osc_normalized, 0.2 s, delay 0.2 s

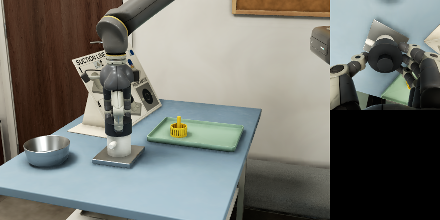R 746 119 970, -1 0 -100, 22 -98 0, 75, tips 0 -49 176, 30 38 178, 0 49 178, -30 39 178. Base. Camera 495 1315 1394, 9 -95 -31, -100 -9 1

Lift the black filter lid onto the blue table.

[-0.001, 0.001, -0.004, 0.007, 0.003, 0.646, 0.21, 0.000, 0.000, 0.000, 0.000, 0.000, 0.000, 0.000, 0.000, 0.000, 0.000, 0.000, 0.000, 0.000, 0.000, 0.000]
